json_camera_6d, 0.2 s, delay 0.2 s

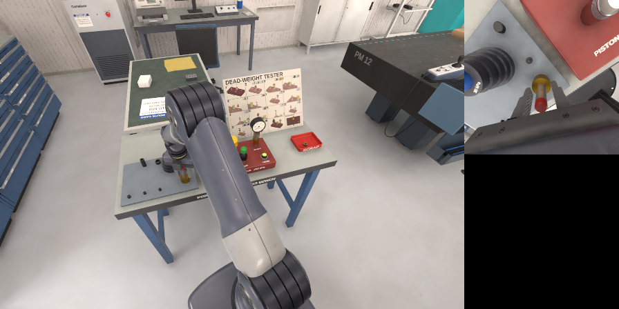R -201 81 876, -1 68 73, 99 10 -8, 40. Camera 1552, 0 -68 -73
{"arm": {"position": [-0.201, 0.081, 0.876], "rotation": [0.127, -0.727, 0.675, 0.992, 0.100, -0.079], "gripper": 0.040}}

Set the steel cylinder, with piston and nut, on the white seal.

{"arm": {"position": [-0.201, 0.081, 0.876], "rotation": [0.127, -0.727, 0.675, 0.992, 0.100, -0.079], "gripper": 0.000}}
